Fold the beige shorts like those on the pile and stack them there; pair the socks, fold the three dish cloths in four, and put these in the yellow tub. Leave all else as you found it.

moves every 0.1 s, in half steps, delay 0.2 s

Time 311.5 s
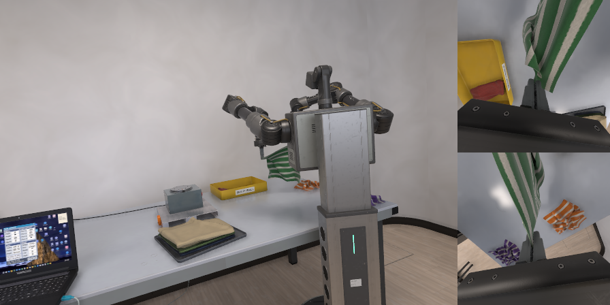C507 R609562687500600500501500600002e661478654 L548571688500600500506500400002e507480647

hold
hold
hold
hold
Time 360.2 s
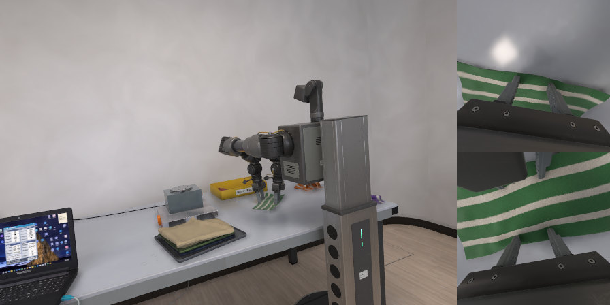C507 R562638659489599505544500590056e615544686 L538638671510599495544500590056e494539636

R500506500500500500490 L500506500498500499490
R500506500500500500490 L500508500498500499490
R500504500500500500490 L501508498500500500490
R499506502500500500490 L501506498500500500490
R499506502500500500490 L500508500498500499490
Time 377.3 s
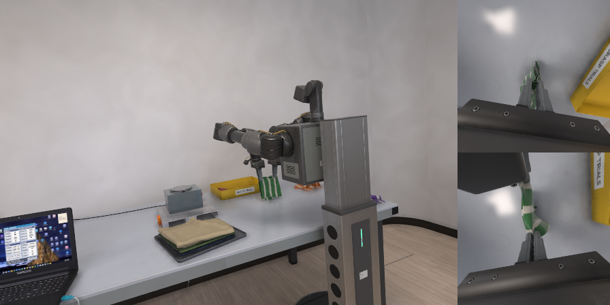C507 R564603681489599496465500594004e630516691 L540603672511599504465500594011e489517629

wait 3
R503506499 L502504496
R504512495 L503508495
R505520494500498500500 L504514495
R503524495 L503518495
R502528496 L503522495
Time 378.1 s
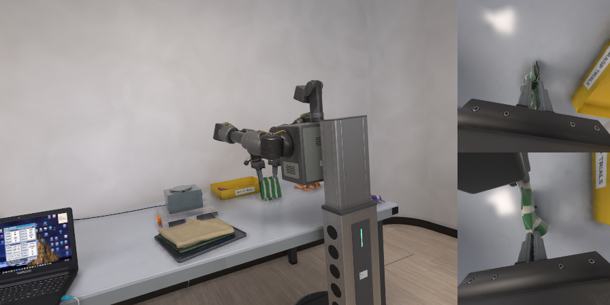C507 R565605680489599496465500594004e630518692 L541604671511599504465500594011e489518630

R501528498 L501522498500498500500
R502528501 L500522500
R501528503 L499524502
R499524502e497510501 L499520502
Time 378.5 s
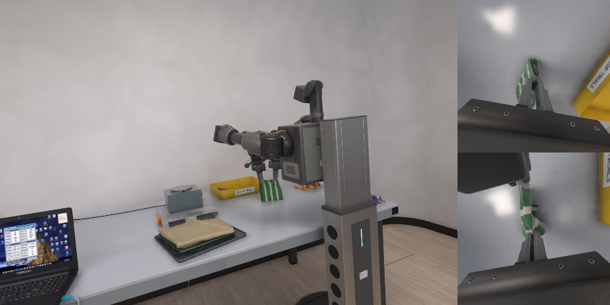C507 R565610679489599496465500594004e630521692 L541608671511599504464500593011e489521630

R499516502 L499514502
R500508500
hold
L500500500
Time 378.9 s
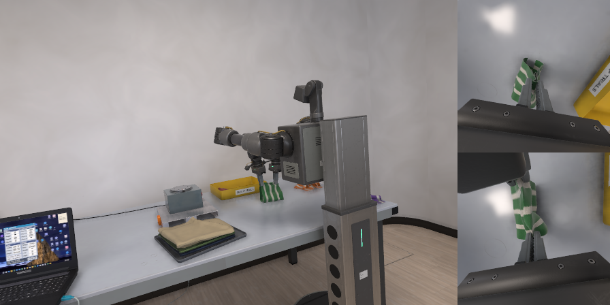C507 R565614680489599496465500594004e629524692 L541612671511599504464500593011e489524631

hold
hold
hold
hold
R502484501 L500484500e503484499
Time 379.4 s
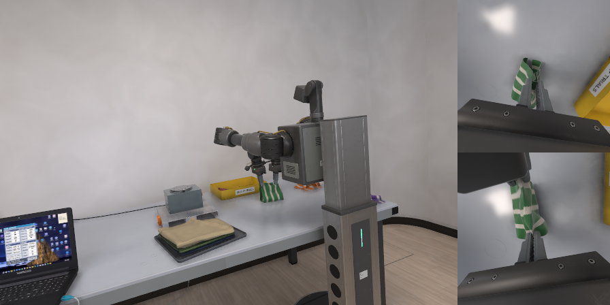C507 R565614680489599496465500594004e629524692 L541612671511599504464500593011e489524631

R502466501 L500468500e501468494
R501448503 L499450502e500460491
R504440502500500500500 L499444502
R503442503 L501450503
R505450504501500498500 L501466503501502498500
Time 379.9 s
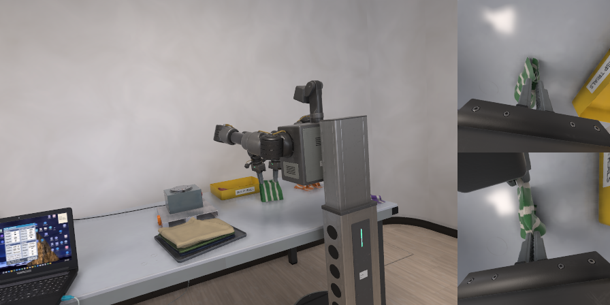C507 R565607680489599496465500594004e631518692 L541605671512599504464500593011e489517630

R507460508502500490500 L506482507505502489500
R511466510506500483500e471450473 L511494510507500479500
R515472509508500477500e459438461 L515502509510500474500
R517472510509500476500e457436456 L519502511511500472500
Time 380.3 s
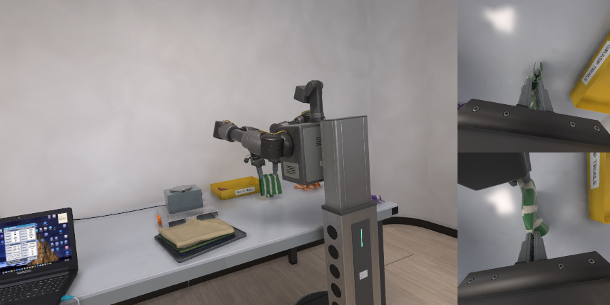C507 R566597681492600497465500594004e629510689 L542599672516599506465500594011e486516627

R523476513509500476500e458446456 L525502514511500472500
R526478516509500476500e461458460 L529502518511500472500
R526482514508500477500e459466459 L529504518510500474500
R525484514508500477500e458468456 L529504518511498472500
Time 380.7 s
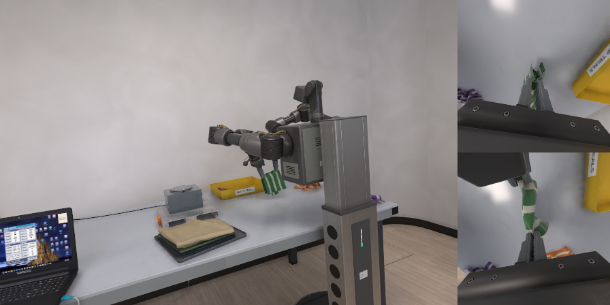C507 R569593683506600503465500594004e623501682 L546599674532594512465500594011e481522624

R523486513509500476500 L528504515511498472500
R523486513509500476500 L528504515511500472500
R520488514509500476500 L530506516511500472500
R522490515509500476500 L531510519509500471500
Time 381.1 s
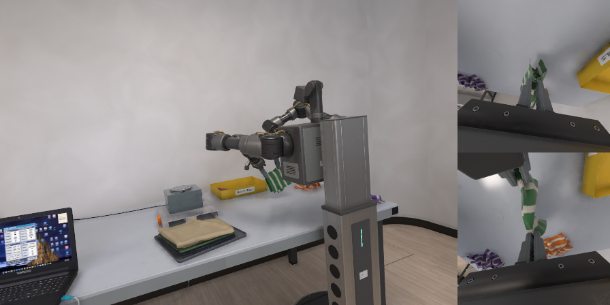C507 R574589686522597509465500594004e615495674 L552600678549585519465500594011e476530620

R522492515507500475500 L533512520511500472500
R520492514507500475500 L533514520511500472500
R520492514510500474500 L534516518511498472500
R521492512509500476500 L534516518511498472500
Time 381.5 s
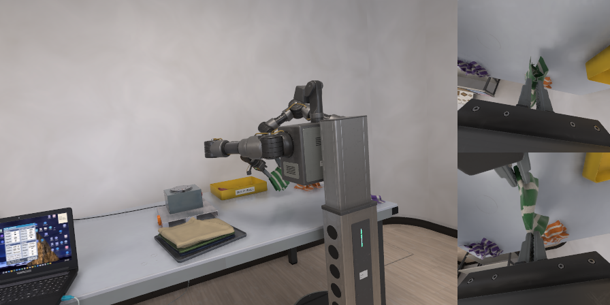C507 R578588689537592514465500594004e607495668 L558601682564573524465500594011e473540618

R515496507508498484500 L528514515508498477500
R507498503503500493500 L519510511506500483500
R504498502502500496500 L511506505504500491500
R502498501
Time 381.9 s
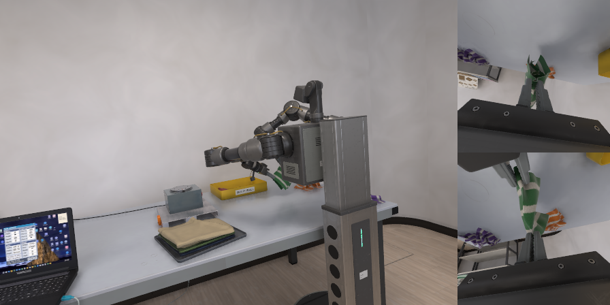C507 R581586691551584519465500594004e599498661 L564604685576559528465500594011e473552616

L502500501
L500500500
hold
hold
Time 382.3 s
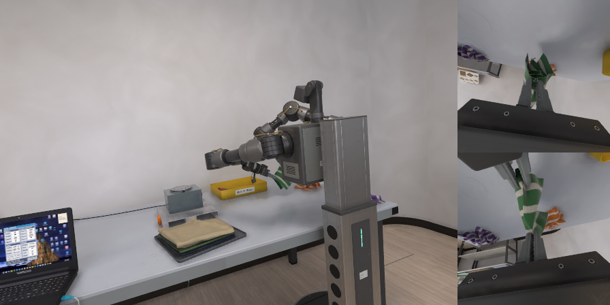C507 R582586692552583520465500594004e598499661 L566604686578555530465500594011e473555616

hold
L503500499
hold
hold
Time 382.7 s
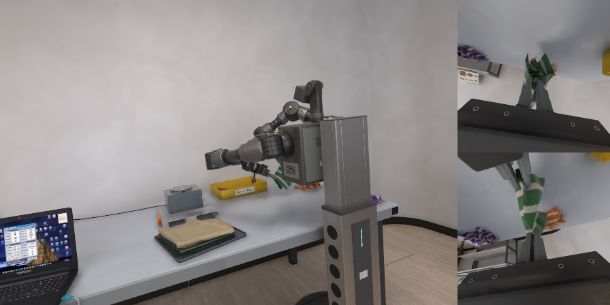C507 R582586692552583520465500594004e598499661 L566605686578555530465500594011e473555616

hold
hold
hold
hold
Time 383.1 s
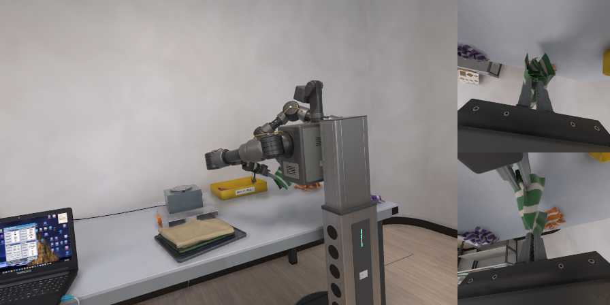C507 R582586692552583520465500594004e598499661 L566605686578555530465500594011e474555616

hold
hold
hold
R496502498497500505500 L492500498497502505500
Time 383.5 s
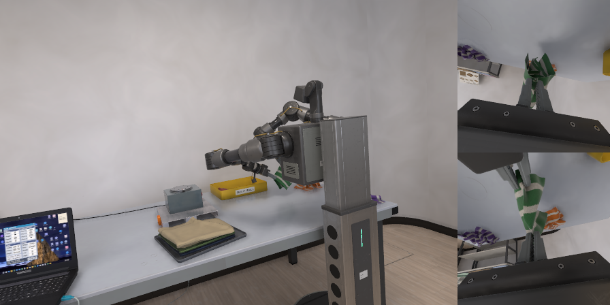C507 R582586692552583520465500594004e598499661 L566605686578555530465500594011e474555616

R493504497496502509500 L482496496496502514500
R489506495495504515500e524484515 L472492494493504521500e499448511
R487508494493504519500e532482521 L468492492491504524500e502440514
R485508493492504523500e538486531 L467490491490504526500
R485510493492506523500e542492537 L467490491491504529500
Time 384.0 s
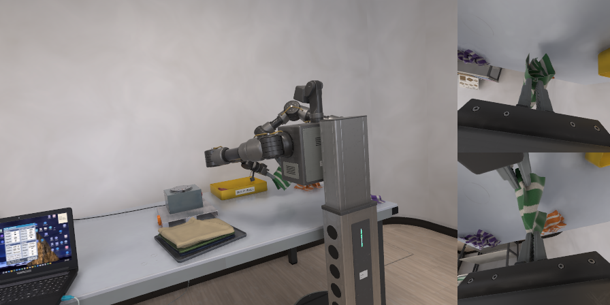C507 R580587691547586518466500594004e600498663 L563604685574562527466500594011e473550617

R487510494492506523500 L470490493491506529500
R487508494493504521500 L472490494492506527500
R489508495493506521500 L477490494492506527500
R490508493493508521500 L478490494492506527500
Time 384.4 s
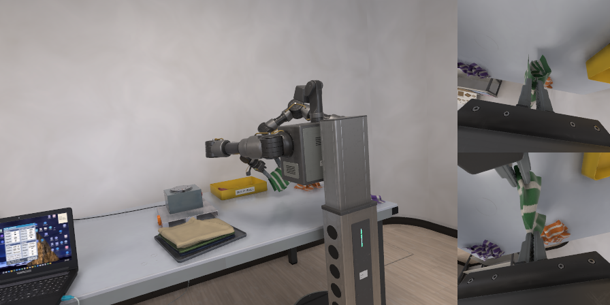C507 R577589690534593512469499595004e608495669 L556602683562576520469500595011e475538620

R491508491494510522500 L482488496492510527500
R493508492494510522500 L484486497494512528500
R493508490494512522500 L486484498494512526500
R494508489496512522500 L486484498496512527500
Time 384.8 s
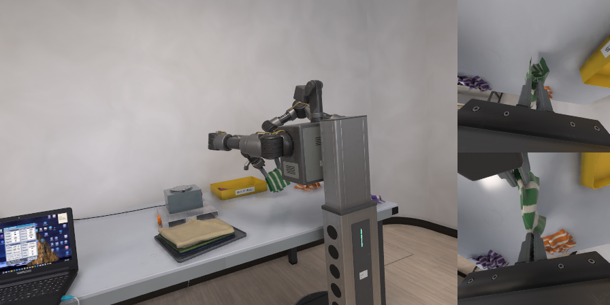C507 R575591688520598506474499597004e617496676 L552600682548587513474500597011e481528625

R493508486496512522500 L486484498496512527500
R493508486494512522500 L487484500496512527500
R493508490494512522500 L488488503494510526500
R496510494494514522500 L489492504494512526500
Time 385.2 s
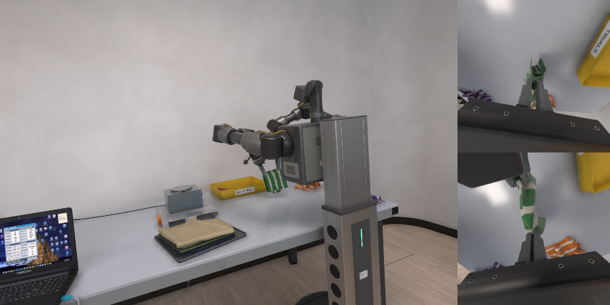C507 R573592686505600502482499598004e627498683 L549597682532594507483499598011e488519629

R499512497496516518500 L494496508496514522500
R506512501498518514500 L501500516497518516500
R520514509499522506500 L519508531498522508500
R535516519499526502500 L534512545500526504500
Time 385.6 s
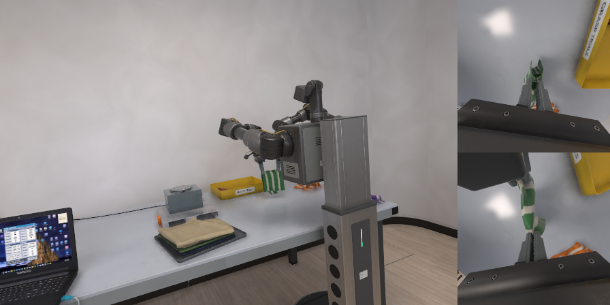C507 R572594685491600499492500600004e636502688 L547595683516599502491500600011e499512634

R544518525500526500500 L544518553502528501500
R543520522500526500500 L545522550502526501500
R527522508501522498500 L529526527503520499500
R510524492503514499500 L511528501504514500500e507506503
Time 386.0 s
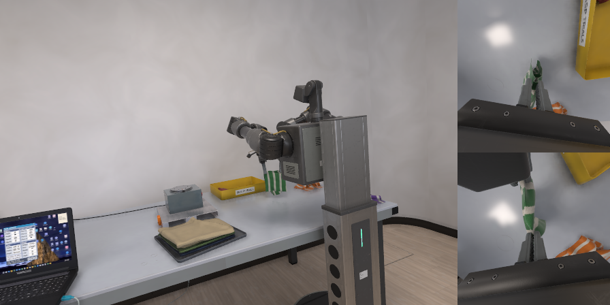C507 R578597688488599501508500600004e644505692 L552597691512599498509501600011e512512641

R495528469505508498500 L493530472505508498500e467508491
R488532450507502499500 L485532451507502499500
R488536446507500499500 L485534447507500499500
R491536452507500499500 L488536450507500499500
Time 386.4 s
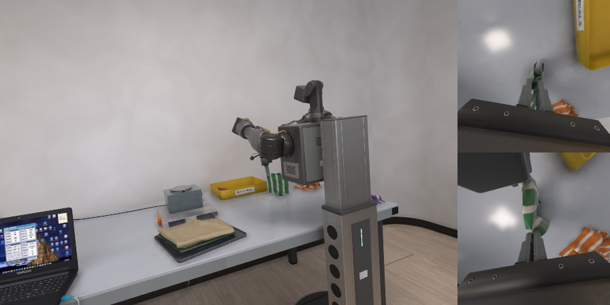C507 R581603687488599504519499598004e645508693 L556603692512599499520499598011e516514643

R493536457508500497500 L492536456508500497500
R493538457508500497500 L493538457508498497500
R492538456510500498500 L492538456510498498500
R492540456510500498500 L490538456510500498500
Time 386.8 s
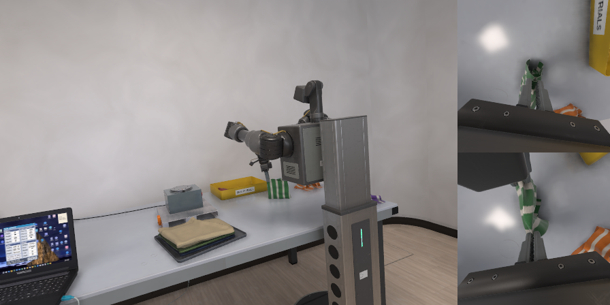C507 R579610677489599509519493598004e636513692 L554610683513599505520493598011e504519639

R493538459510500498500 L489540457510500498500
R493540459508500497500 L491540458508500497500
R493540459507500499500 L492540461507500499500
R493542459507500499500e440526472 L492540461507500499500e475526486
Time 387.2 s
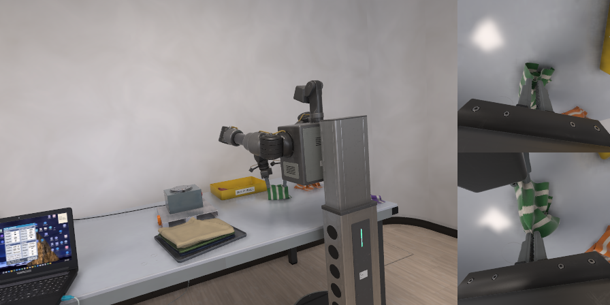C507 R578618669491598516519486597004e625518689 L552618674515598511520486597011e495525635

R494540462510502498500e439528470 L492542461507500499500e477526487
R494540460508502497500e442532469 L490542460507500499500
R493542459508500497500e442536464 L492542461509500500500
R493540464507500499500 L491540463509500500500
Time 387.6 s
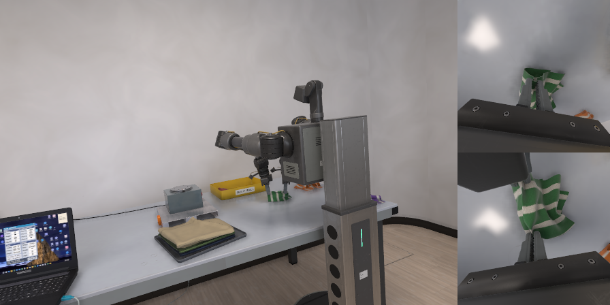C507 R576626661492597521519481596004e613524684 L551626666516597516519481596011e490530632

R495534469507500499500 L494534471507500499500
R497522479504500500500 L495522478
R499512488503500499500 L499512488
hold
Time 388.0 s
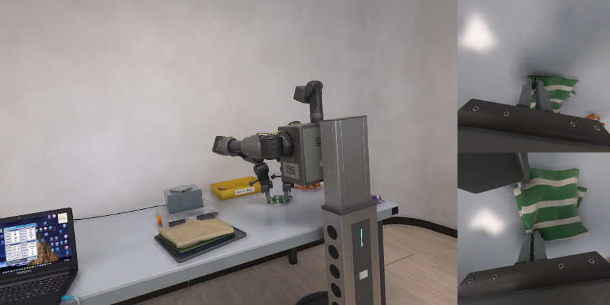C507 R574634654493596526519476595004e603531677 L549634659517596522519475595011e485538629

hold
hold
hold
hold
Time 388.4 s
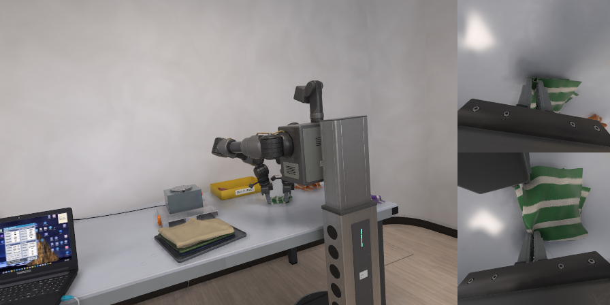C507 R574635652493596527519474595004e601532675 L549636657517596522519475595011e485539629

R500500500500500500500
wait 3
R500500500500500500518 L500500500501500498516
hold
hold
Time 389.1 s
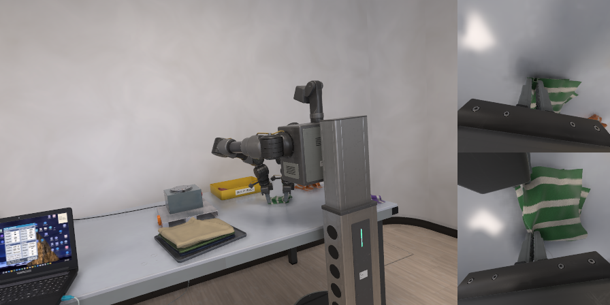C507 R574635652493596528519474595004e601532675 L549636657517596522519475595011e485539629

hold
R502500501
hold
hold
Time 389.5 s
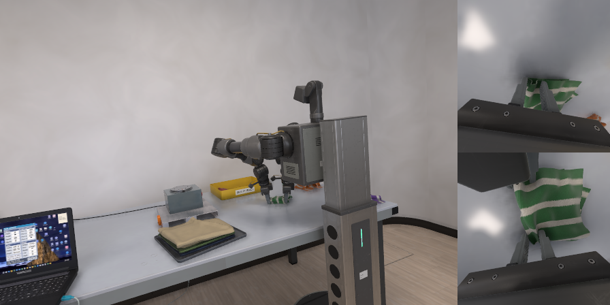C507 R574635652493596528518474595022e601532675 L549636657518596522519474595027e484540628

hold
R501494498 L499492497
R502484496498502499500 L498482495501500503500
R501472494 L499468493
R499466493 L500462491
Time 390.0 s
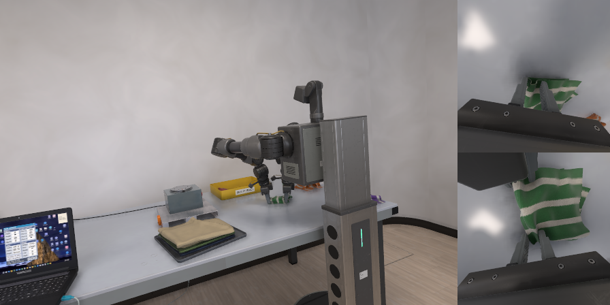C507 R574634652493596527519474595022e601531675 L549634657517596523519474595027e484538628

R499470493 L499468493500498500500
R497478497 L498478495
R499490497 L501488498
hold
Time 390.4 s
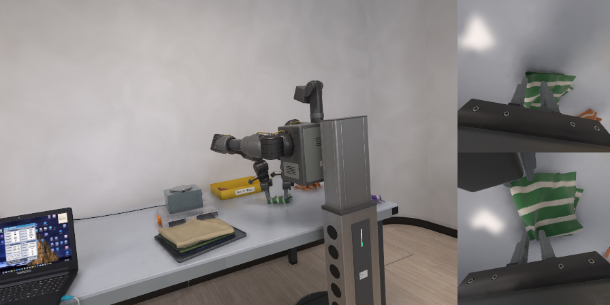C507 R574629651493596527519475595022e601527675 L548628655516596523519474595027e484534628

hold
L500500500
hold
hold
R510488507495494497524 L500494504496500505520
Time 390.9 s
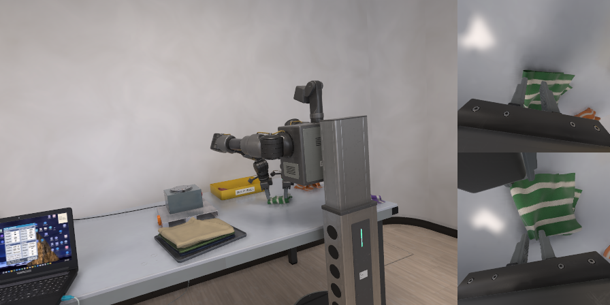C507 R574628650493596527519475595022e601526675 L549627655516596523519474595027e484533628

R521476516486490496500 L500484509490500508500
R535464529481484493500 L502476519483500512500
R545460536476480491500 L506474525478500514500
R552460540474476490500 L508476530477498516500
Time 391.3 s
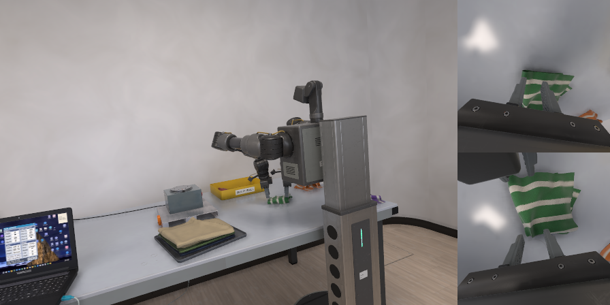C507 R576625652494598521514480597046e605524678 L548625656513597519519479596038e486530630

R553464542473476492500e612472550 L507480532477498516500
R554470545481478493500 L510488536483498512500
R556474550489482495500 L513496539490500508500
R557478553495484497500 L515500544
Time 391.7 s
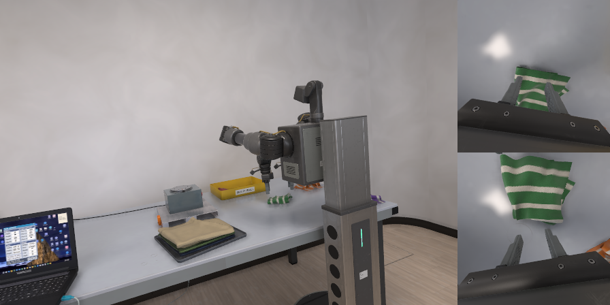C507 R587617661498600504497496600046e626518690 L550621663503600503520496598047e498523636

R558482556498484499500 L518502550
R559484558500484500500 L522504557e546502519
R559488558501486498500 L524508557
R551492548501488498500 L519506549
